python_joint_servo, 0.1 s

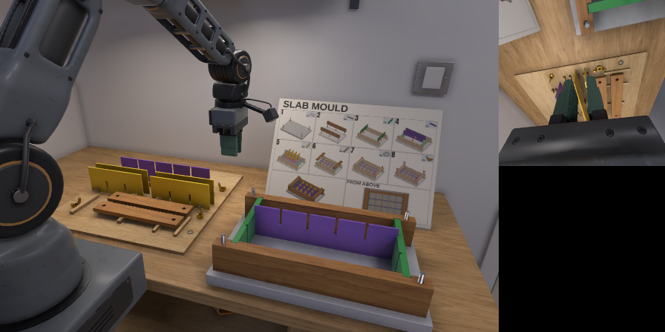R joints 18 26 100 0 53 73, 500 -141 189, 0 -1 -100, -100 0 0, 16. Torso joints 578. Base. Camera -201 -400 463, 88 27 -39, 30 -96 1
arm.servo_j([0.308, 0.455, 1.752, -0.007, 0.934, 1.269])
arm.gripper.move(0.016)
torso.move(0.578)
base.move(0.000, 0.000, 0.000)

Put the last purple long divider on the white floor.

arm.servo_j([0.189, 0.479, 1.720, -0.002, 0.942, 1.384])
